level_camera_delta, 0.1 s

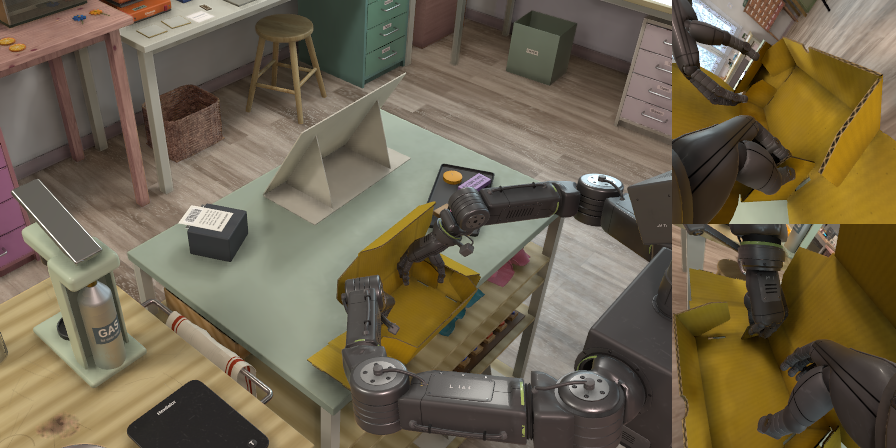R 204 1117 1206, 10 99 -4, -99 11 8, 60, tips 13 3 104, 18 76 106, 3 75 105, -10 76 102, -23 76 91. L 99 1182 1131, -19 98 10, -57 -3 -82, 0, tips 10 -32 103, 18 -41 105, 2 -42 106, -10 -40 102, -23 -42 91. Base. Camera 2027, 1 62 78, 100 -1 0

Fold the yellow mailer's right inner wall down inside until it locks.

R521484512494513508512t500492500i500508499m500509500r500509500l499508497 L499506499499500500500t501470484i497523487m500502499r500502499l500500500
